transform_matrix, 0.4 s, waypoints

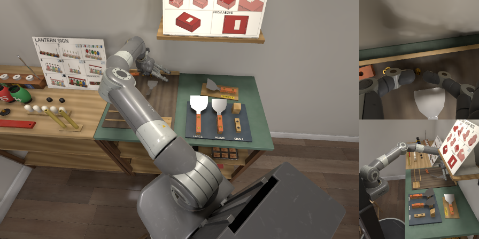R 794 -297 27, 16 -31 -94, -81 -58 5, 13, tips 0 -20 157, 30 122 159, 0 17 160, -30 125 157. Base. Head -40 56. Camera -5 111 771, 43 -36 -83, -64 -77 0
matrix: 0.557 -0.814 0.165 0.794 -0.756 -0.579 -0.305 -0.297 0.344 0.046 -0.938 0.027; gripper: 0.013; thumb: 0.000 -0.020 0.157; index: 0.030 0.122 0.159; middle: 0.000 0.017 0.160; ring: -0.030 0.125 0.157
base: 0.000 0.000 0.000
head: -0.690 0.974

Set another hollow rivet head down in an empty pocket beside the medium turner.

matrix: 0.559 -0.813 0.162 0.794 -0.756 -0.580 -0.304 -0.297 0.341 0.047 -0.939 0.027; gripper: 0.000; thumb: 0.000 -0.013 0.158; index: 0.030 0.125 0.156; middle: 0.000 0.008 0.160; ring: -0.030 0.125 0.156
